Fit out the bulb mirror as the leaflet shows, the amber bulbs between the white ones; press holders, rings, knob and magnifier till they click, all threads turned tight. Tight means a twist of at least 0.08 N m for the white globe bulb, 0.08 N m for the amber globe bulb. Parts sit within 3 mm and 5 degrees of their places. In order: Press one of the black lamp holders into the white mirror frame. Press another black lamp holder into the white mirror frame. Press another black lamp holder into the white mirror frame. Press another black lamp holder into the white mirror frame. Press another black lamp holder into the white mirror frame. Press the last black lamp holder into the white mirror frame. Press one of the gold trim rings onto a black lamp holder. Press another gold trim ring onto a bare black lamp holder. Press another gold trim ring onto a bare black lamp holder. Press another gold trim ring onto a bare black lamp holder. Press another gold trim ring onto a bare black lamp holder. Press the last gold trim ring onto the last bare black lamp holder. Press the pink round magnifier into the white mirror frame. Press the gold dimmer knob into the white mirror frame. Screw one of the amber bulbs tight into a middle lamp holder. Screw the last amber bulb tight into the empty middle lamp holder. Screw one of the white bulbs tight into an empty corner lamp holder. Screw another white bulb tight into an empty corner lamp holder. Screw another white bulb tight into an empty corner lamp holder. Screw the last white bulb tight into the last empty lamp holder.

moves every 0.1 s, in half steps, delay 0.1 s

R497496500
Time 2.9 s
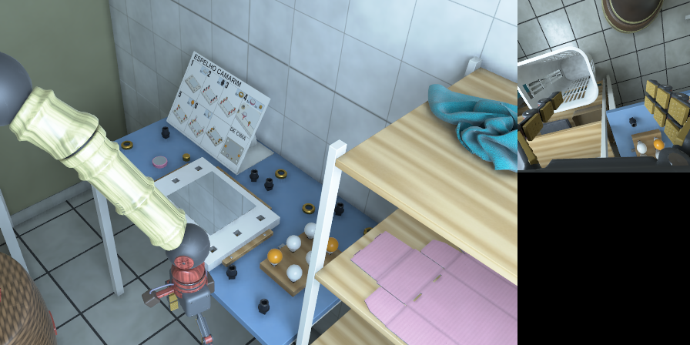C542 R473761412499600500452499588132e404613416

B501500501
B504499505
B509498510
B514497516
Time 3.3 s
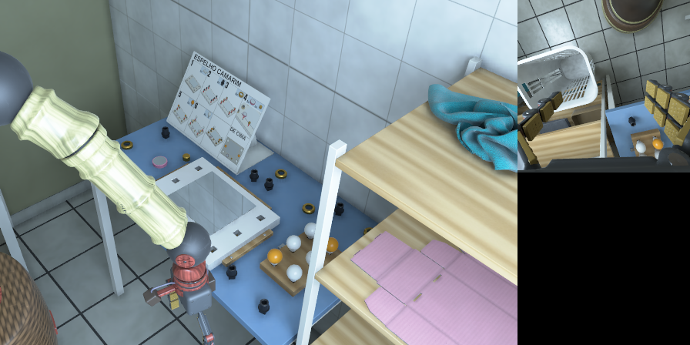C542 R473761413499600500451499587132e405613417

B518496521
B522495525
B526494529
B530493533
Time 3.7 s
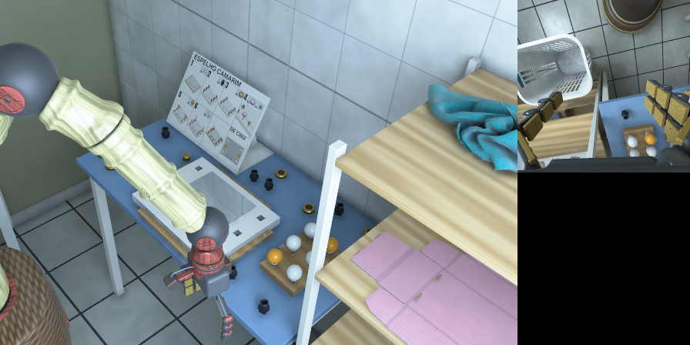C542 R482761425499600500445499584132e412613423

B533493537
B535492540
B537492543
B540492545
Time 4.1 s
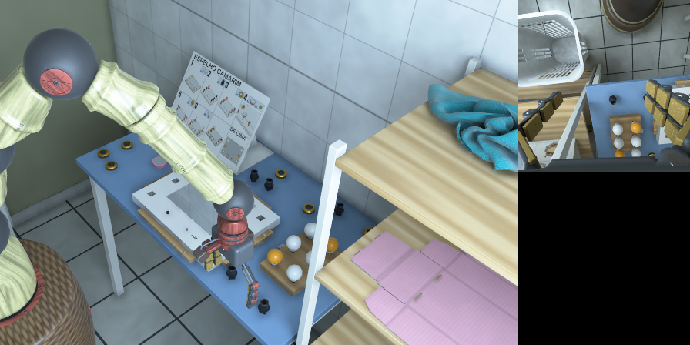C542 R494761446499600500436499577132e424613435

B542491547
B542491548
B542491548
B542491547
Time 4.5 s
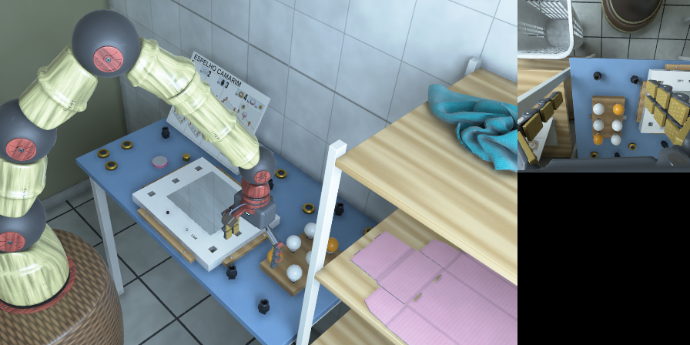C542 R506762473499600500426499567132e438613452

B542492547
B540492546
B538492544
B536492541
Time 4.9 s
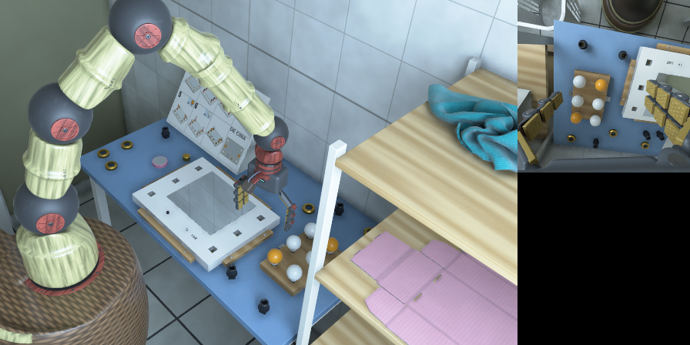C542 R513761502499600499417499556132e449613472

B534493538
B531493534
B527494531
B524495527
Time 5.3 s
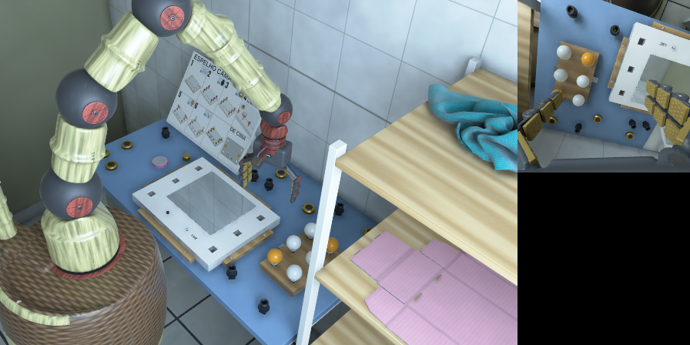C542 R516761525499600499412499547132e456613488

B520495522
B515496517
B510498512
B506499507
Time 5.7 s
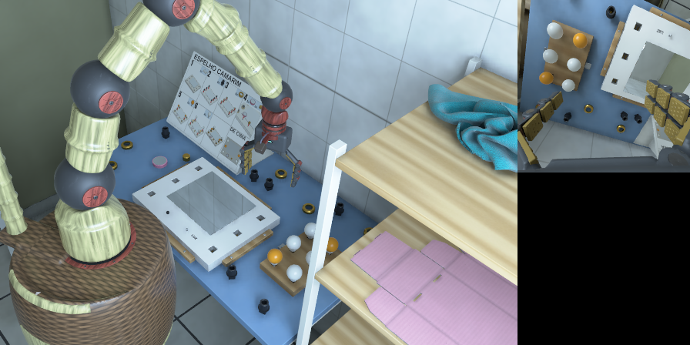C542 R517761538499600499409499541132e459613499

hold
hold
hold
hold
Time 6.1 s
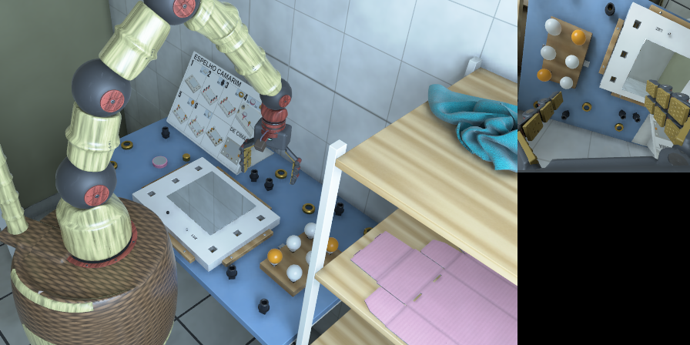C542 R517761539499600499408499540132e460613501

hold
hold
hold
hold
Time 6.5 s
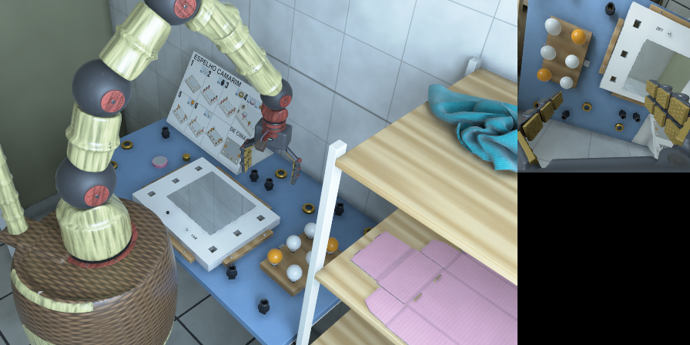C542 R517761539499600499408499540132e460613501

R497500497
R499510499e504518504
R497526500e503534506
R496540499e505546507
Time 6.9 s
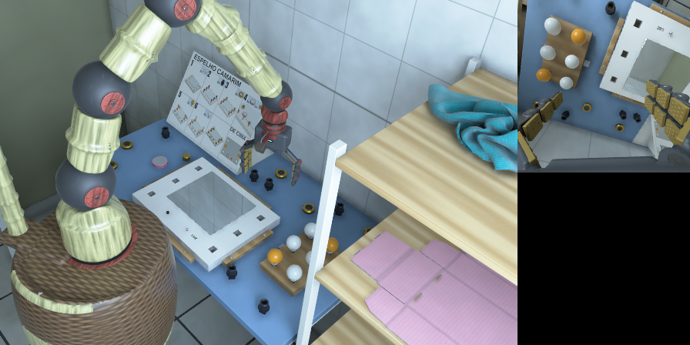C542 R517764539499600499408499540132e460614501

R496548499e509550508
R497546497e507548507
R499540499e504546504
R499536499e502544504
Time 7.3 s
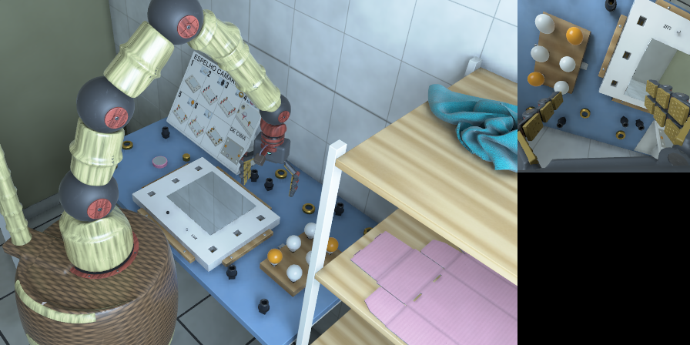C542 R517774539499600499408499540132e461624502

R497536500e502544504
R497530500e499542501
R497516500e497530500
hold
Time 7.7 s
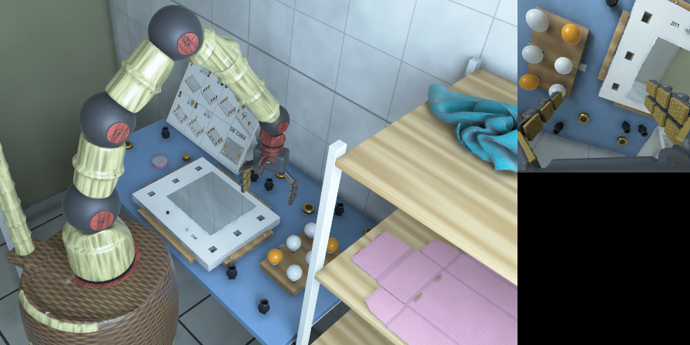C542 R517782539499600499408499540132e460634501

hold
R497498497
hold
R497498497500500500460
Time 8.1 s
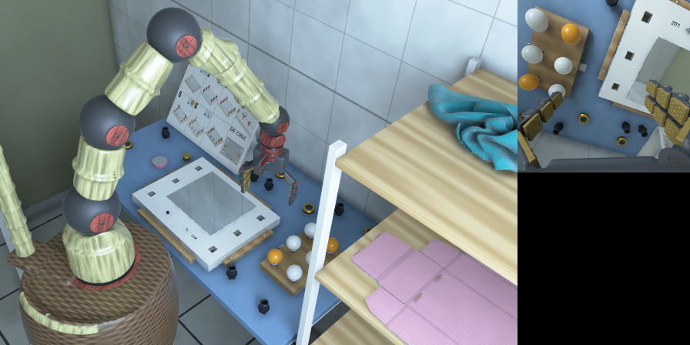C542 R517782539499600499408499540132e460634501

R492504490500508500460
R486514479500522500460
R480526466501530499500
R476534452501532499500
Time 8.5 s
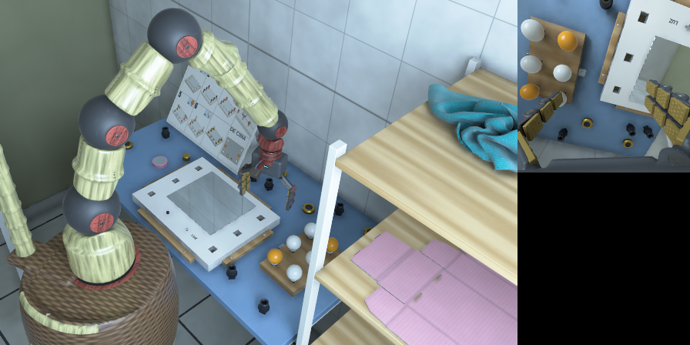C542 R515785537499600500413499550132e460634501

R472542442500532500460
R469546439500532500460
R469546439500532500460
R467546441499530499460
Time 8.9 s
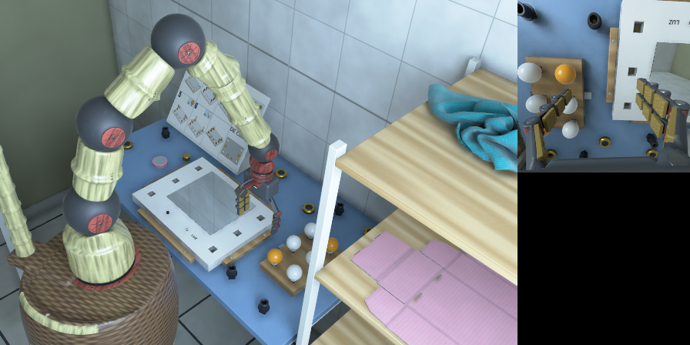C542 R509795524499600500428499570104e462635498

R470544443499530499460
R474538449501532499462
R478528459501532499500
R483520471499532499500
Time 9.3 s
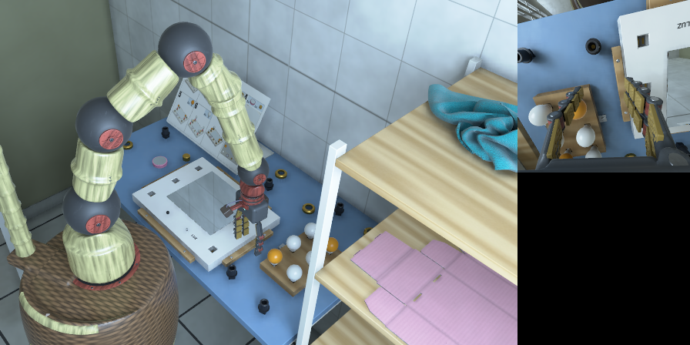C542 R504804513500600501447499585067e466638495

R488510484499524499500
hold
R497498497500502500500
hold
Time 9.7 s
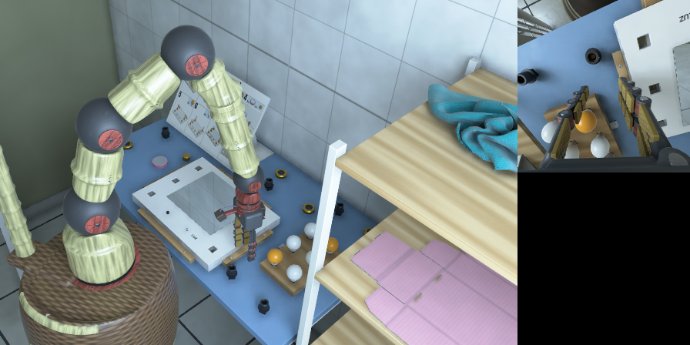C542 R502806510500600500459500591052e467640494

hold
R504496484
R511496461
R520496434
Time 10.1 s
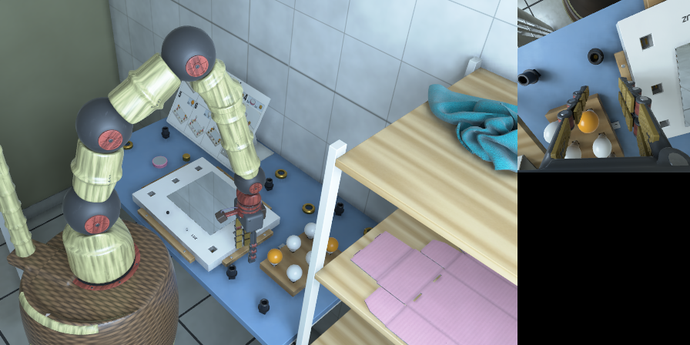C542 R503806508500600500459500591052e468640493

R528498412
R531502401
R531504398
R529510402
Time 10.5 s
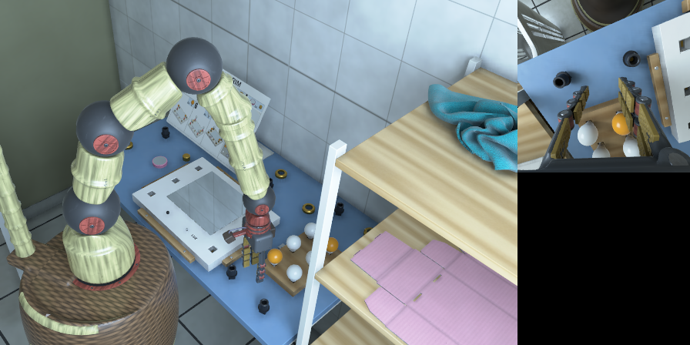C542 R509807489500600501459499591052e472640483

R528516409
R521524430
R514530458
R503532481
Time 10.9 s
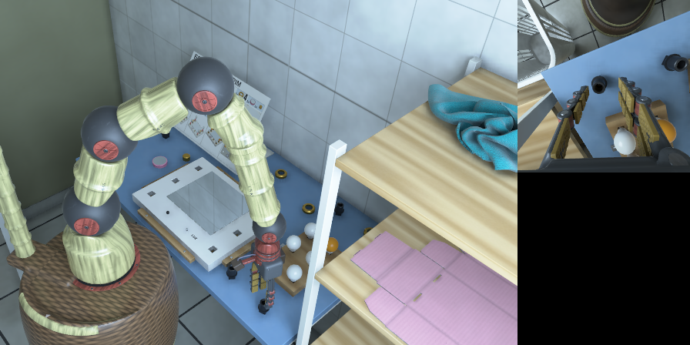C542 R515813472499600501459498591052e479645470

R498530496
R496520499
hold
R499498499499500499500
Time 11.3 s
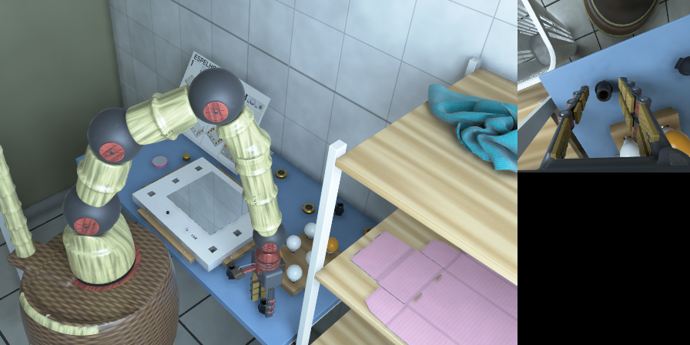C542 R515818471500600501459499591052e483649470

R499496499
hold
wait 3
R496494499
hold
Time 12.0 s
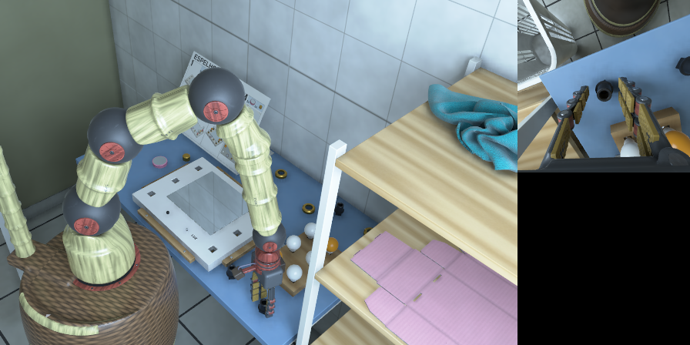C542 R515818471500600500459500591052e483649470

hold
hold
R499496499500500500464
hold
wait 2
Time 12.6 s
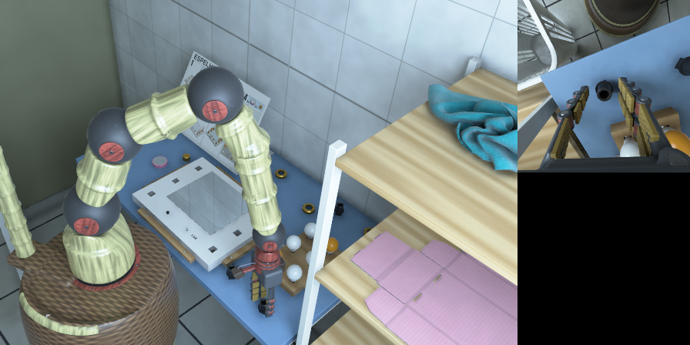C542 R515817471500600500459500591052e482648470

hold
hold
hold
hold
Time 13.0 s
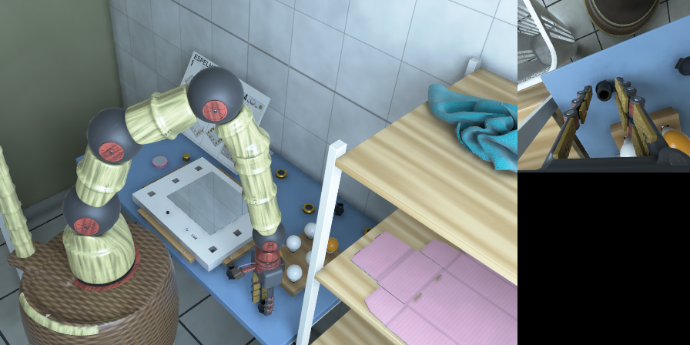C542 R515817471500600500459500591036e482648470

hold
hold
hold
R497498500500500500492
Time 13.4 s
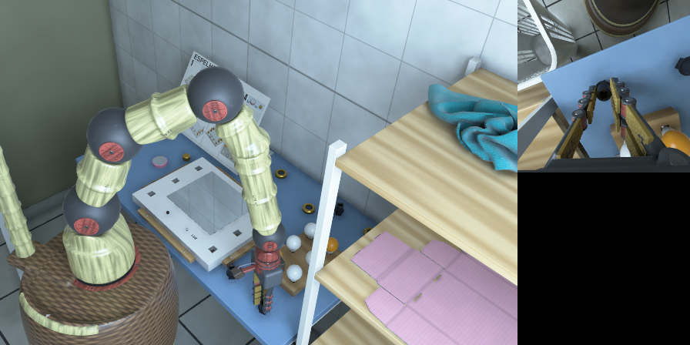C542 R515817471500600500459500591023e482648470

R497494500
R494476503500506500500
R486456512501510499500
R469446534500512500500
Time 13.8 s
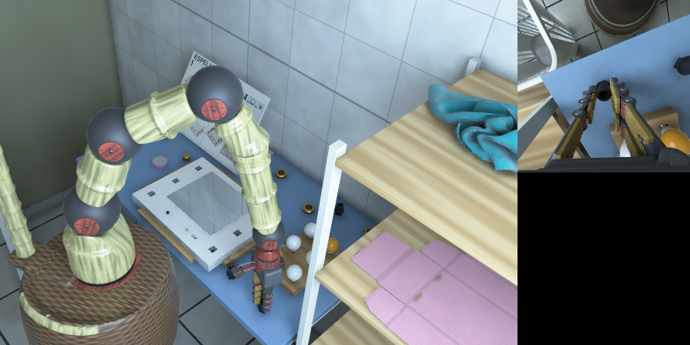C542 R514816471500600500461500592023e481647471

R452448553500512500500
R445458566501512501500
R441466571501512501500
R438474574501512501500
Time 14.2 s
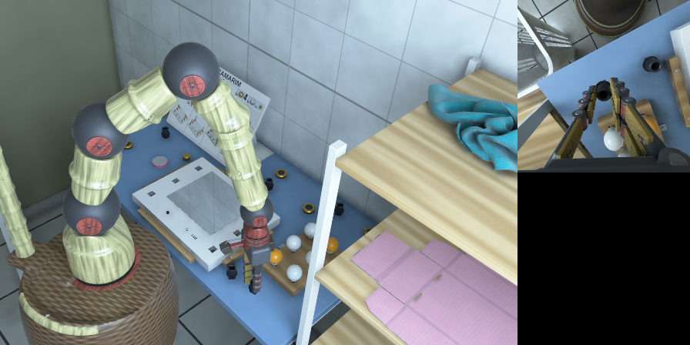C542 R506805482501600499469501595023e469638477

R436478574503510503500
R434482575503510503500
R436488577504512501500
R433494577503512500500
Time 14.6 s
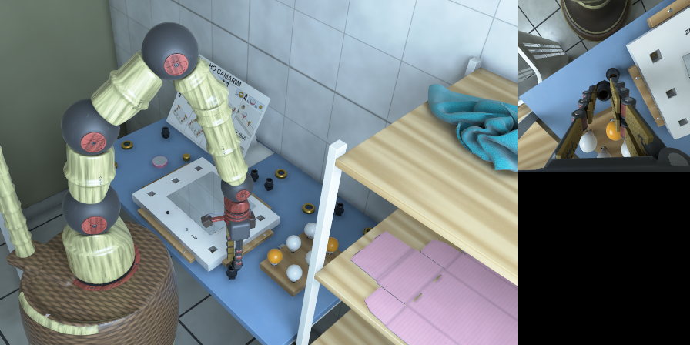C542 R493801498500600499477501597023e459633486

R434500575501512501500
R440512569503512503500e488508552
R449522559503512503500e502516551
R469528537503512503500e513522542
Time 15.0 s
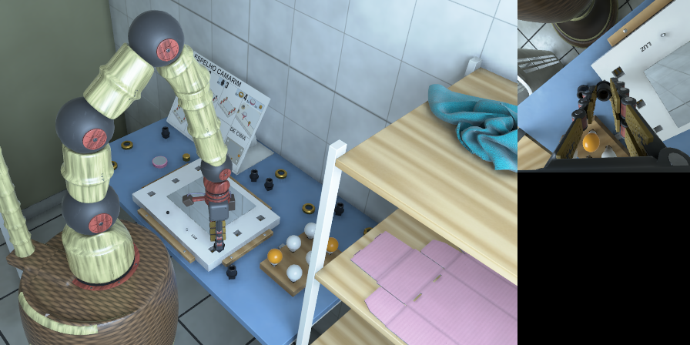C542 R479802515501600499487501599023e452634499

R487528518504510501500e520524529
R494516503503506500500
R499504499
R497498497
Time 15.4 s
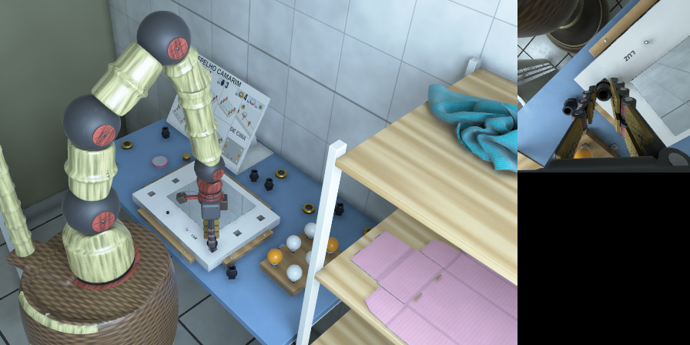C542 R476807519500600500493500600023e455637503

hold
hold
R500502500
R500504500
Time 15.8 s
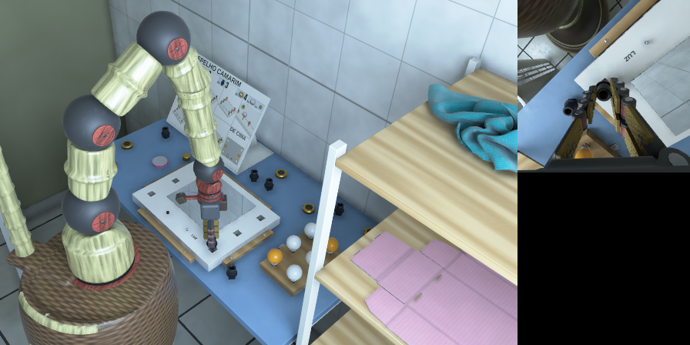C542 R476807519500600500493500600023e455637503

R500506500
R499506499
R499506499
R499504499
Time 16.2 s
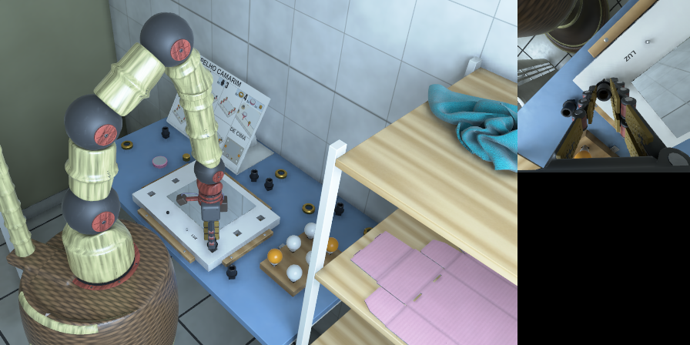C542 R476809520500600500493500600023e456638504

R499504499
R500504497
hold
hold
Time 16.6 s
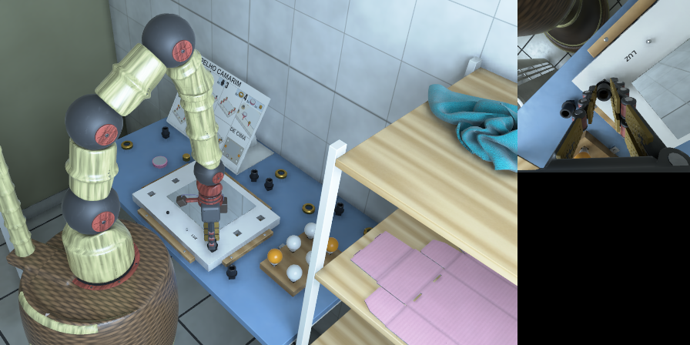C542 R476810520501600500493500600023e457639504

R497502497
R497500497500494500500
R497500497500490500500
R497500497500504500500
